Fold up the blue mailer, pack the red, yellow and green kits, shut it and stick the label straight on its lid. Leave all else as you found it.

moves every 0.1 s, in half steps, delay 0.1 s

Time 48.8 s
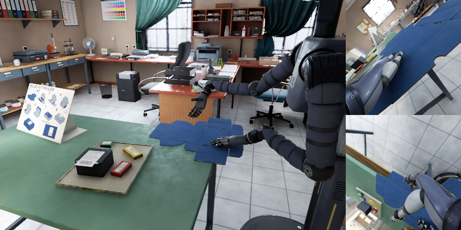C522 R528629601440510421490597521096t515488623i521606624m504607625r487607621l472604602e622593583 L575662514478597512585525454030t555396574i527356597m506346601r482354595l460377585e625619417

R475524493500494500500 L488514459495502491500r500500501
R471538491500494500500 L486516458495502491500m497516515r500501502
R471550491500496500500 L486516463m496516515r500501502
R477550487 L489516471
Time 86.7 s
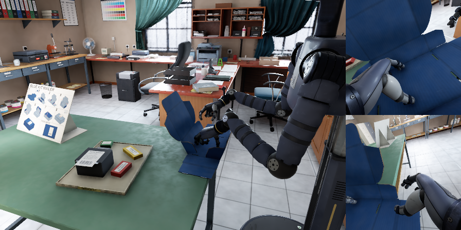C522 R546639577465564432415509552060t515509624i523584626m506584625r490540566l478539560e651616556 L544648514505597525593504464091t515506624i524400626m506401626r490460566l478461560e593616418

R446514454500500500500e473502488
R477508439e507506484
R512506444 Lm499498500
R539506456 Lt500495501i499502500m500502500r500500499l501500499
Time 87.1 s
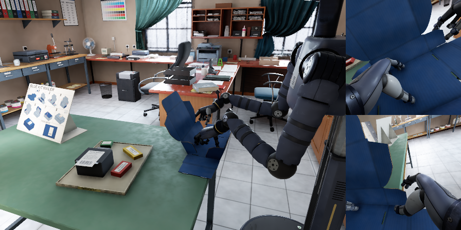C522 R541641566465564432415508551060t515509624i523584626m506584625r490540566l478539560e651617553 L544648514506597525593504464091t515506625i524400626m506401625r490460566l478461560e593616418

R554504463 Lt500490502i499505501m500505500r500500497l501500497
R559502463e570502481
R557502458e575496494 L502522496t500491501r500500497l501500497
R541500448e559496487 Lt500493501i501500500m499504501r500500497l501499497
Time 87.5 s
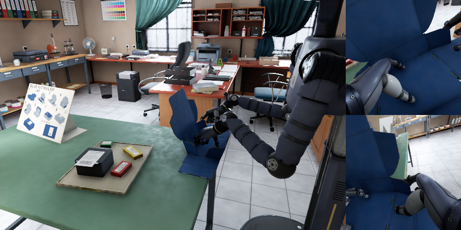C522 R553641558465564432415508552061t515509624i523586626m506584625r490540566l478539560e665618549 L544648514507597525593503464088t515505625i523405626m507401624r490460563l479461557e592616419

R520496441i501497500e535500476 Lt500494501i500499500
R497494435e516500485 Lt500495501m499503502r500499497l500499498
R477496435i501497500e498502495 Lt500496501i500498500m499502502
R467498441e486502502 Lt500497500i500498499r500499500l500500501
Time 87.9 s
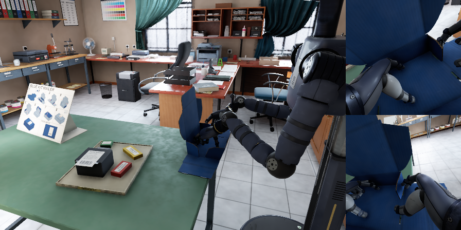C522 R555640545465564432415508552060t515509624i524584625m506584625r490540566l478539560e669618546 L544648514507597525593503464089t516506625i523404626m507401624r490459560l479460554e592616419

R468502455e481502503 Lt500498500m499501501r500499502
R477506474 Lt500497500r500500502
R490504493 Lt499497501l500500501
R508500521 Lt499498500r500500501l500500501
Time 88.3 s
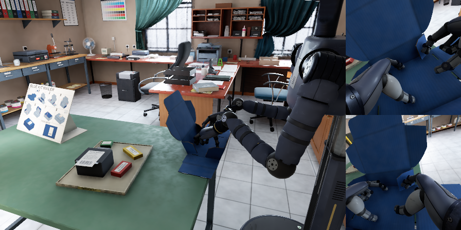C522 R550640538465564432415509552059t515509624i524583625m506584625r490540566l478539560e667618545 L544648514507597525593503464090t516506624i523402625m507401624r490459562l479460556e592616419

R530496551 Lr500500501
R543496574i500501500 Li500499500r500500502l501501502
R551496587500498500500
R555494582510492502500i500501500 Lt499499501
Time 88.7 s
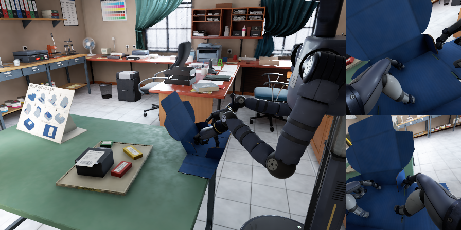C522 R559639551465564432415508551059t515509624i524583625m506584625r490540566l478539560e674614555 L544648514507597525593503464090t516506624i523401625m507400624r490459564l479461558e592616419

R558494566522480505500 Lr500500501
R558492551533470509500 Lm499500501
R558494542541462512500e549454557
R559496535544458513500e547454547 Ll500500501
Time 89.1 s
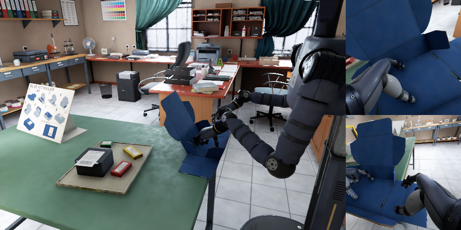C522 R572638564473577442406493533060t515509624i524584625m506584625r490540566l478539560e686605568 L543648514507597525593502464090t516505625i523401625m507401624r490459564l479461558e592616419

R560498527546458514500
R565502516546462519500
R571512504546464525500
R576518493546466530500
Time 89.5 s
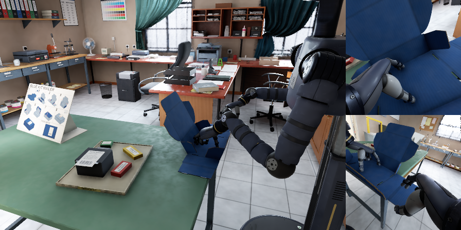C522 R587639568475590464404473500060t515509624i524584625m506584625r490540566l478539560e698595572 L543648514507597525593502464090t516506625i523401625m507401624r490459565l479461559e592616419

R576520488545466531500e573472450
R574522483538472528500
R570522472530478522500
R554520454520486514500
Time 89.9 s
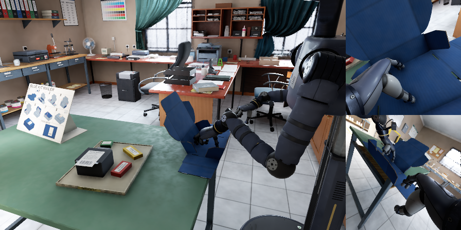C522 R602643565462591483413458472060t515509624i524584625m506584625r490540566l478539560e713590559 L543648514507597525593502464090t516505625i523401625m507401624r490459565l479461559e592616419

R529516436
R497512433
R471508443500498500500 Lt499499500m499501502
R449504466500496500500
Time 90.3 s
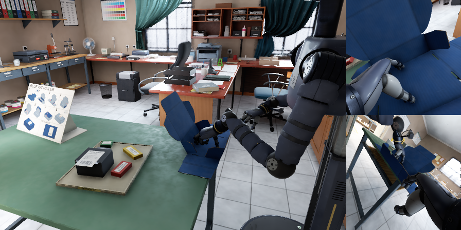C522 R604645552460590486415457468060t515509624i524584625m506584625r490540566l478539560e716591551 L544648514507597525593502464090t516505625i523401625m508400624r490459565l479461559e592616419

R437500498498496499500 Ll500500499
R430498519499494497500
R427498526501492498500
R426496519500490500500
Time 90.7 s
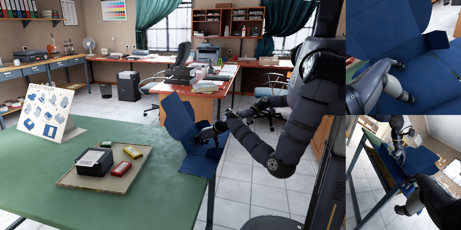C522 R590645553461591484417458464059t515509624i524584625m507584625r490540566l478539560e704598559 L544648514507597525593503464090t516505625i523401625m508400624r490459565l479461558e592616419

R426496504500488500500
R430496486500486500500
R437496469500486500500
R449496453498488499500
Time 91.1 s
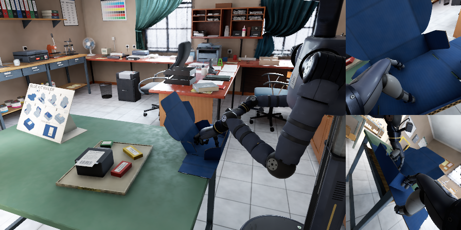C522 R576644551463591480421458456059t515509624i524582625m506584625r490540566l478539560e689605566 L543648514507597525593503464090t516505625i523401625m508400624r490459565l479461558e592616419

R465498442500488500500i500502500
R480500452500490500500i500503500e476518485
R491500476
R496500494i500503500
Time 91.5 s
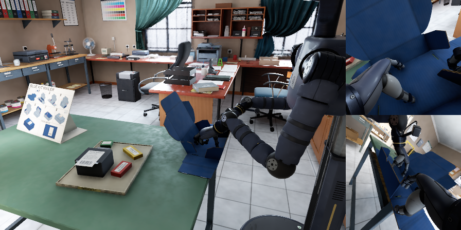C522 R571643541464591477424458451060t515509624i524584625m506584625r490540566l478539560e683608564 L543648514507597525593503464090t516505625i523401625m508400624r490459565l479461558e592616419

hold
hold
R498502490500498500500
R497502481500496500500
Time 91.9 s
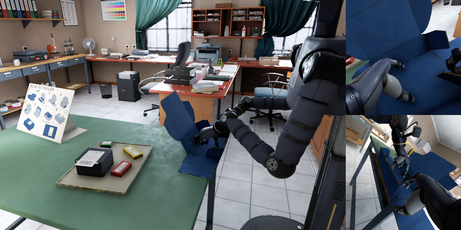C522 R571643541465591477424458451060t515509624i524585625m506584625r490540566l478539560e683608564 L543648514507597525593503464090t516505625i523401625m508400624r490459565l479461558e592616419

R497500492500498500500
R500502515500502500500
R509504544500508500500i500500499
R522504563500512500500t500505500i500496500m500496500
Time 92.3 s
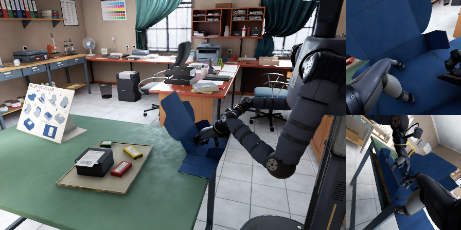C522 R572644543464591478423458452061t515509624i524586625m506584625r490540566l478539560e685608564 L543648514507597525593503464090t516505625i523401625m508400624r490459565l479461558e592616419

R538504566498512499500t500512500i500488500m500488500
R551502562497508501500t500512500i500487500m500488500
R551498558498492504500t500502500i500496500m500497500e539470515
R544494553495478506500t500508499i500497500m500497499r500500499l501500499
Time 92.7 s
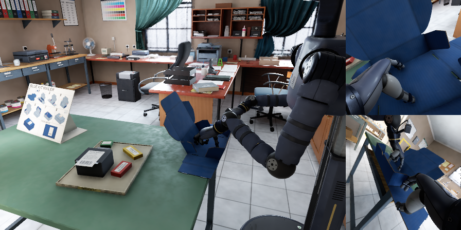C522 R582643556462590478422456455039t515520624i524574625m506574625r490540566l478539560e694601568 L544648514507597525593503464090t516505625i523401625m508400624r490459565l479461558e592616419

R540496542490470513500t500501500i500497500m500497500r500499500l501500500
R543504526485470519500t500503500r500499500 Lt499499500i500501500
R552524497476474529500t500507499i500496499m500496499r500500499l500500499 Lr500500499
R555546470468480536500t501519495i499491498m500491497r500500497l500500498
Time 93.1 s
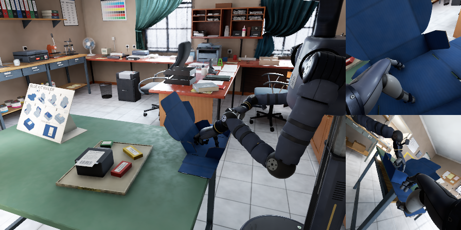C522 R592644561456580460440440446032t515524624i524571625m506570625r490540566l479539559e695601566 L543648514507597525593503464089t516505625i523402625m508400624r490459564l479461558e592616419

R542570460466492537500t500502500i500499500m500498500r500501500l500501500
R518586464469506534500t500493501i500502501m500503501l500500501 Lt499499500i500499500
R497596472473514530500t499489503r500500502 Lr500500501
R486598478477520527500 Lt499500500
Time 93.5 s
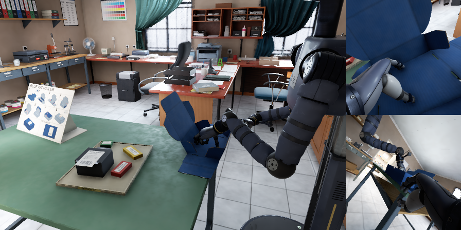C522 R597660553437555445459416463030t515525624i523570625m506570625r490540566l479539559e686612552 L544648514507597525593503464090t516505625i523401625m508400624r490459564l479461558e592616419

R473584486482520520500 Ll500500501
R462564492486518516500
R448536498491514509500
R437514502496510505500
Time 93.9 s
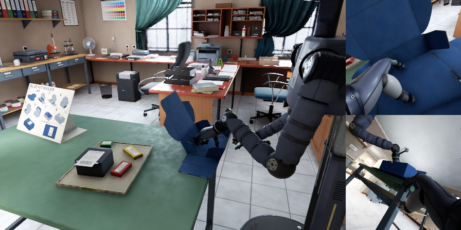C522 R589672551423539449468408479032t515523625i523570625m506570625r490540566l478539559e666618548 L543648514507597525593503464090t516505625i523401625m508400624r490459565l478461559e592616419

R442494507499508502500
R456480509
R479464512
R494452517501498498500e543494502
